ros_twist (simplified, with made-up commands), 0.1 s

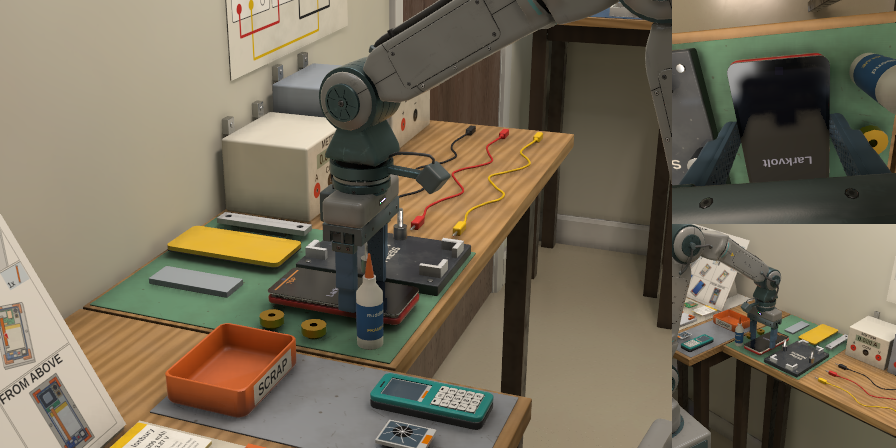R 476 9 31, 0 0 -100, -14 99 0, 74. Base. Camera -79 926 539, 50 -78 -37, -85 -53 -2

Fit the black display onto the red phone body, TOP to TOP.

twist: {linear: {x: 0.002, y: -0.001, z: -0.012}, angular: {x: 0.00, y: 0.00, z: 0.00}}
gripper: {position: 0.064}
cmd_vel: {linear: {x: 0.000, y: 0.000}, angular: {z: 0.00}}
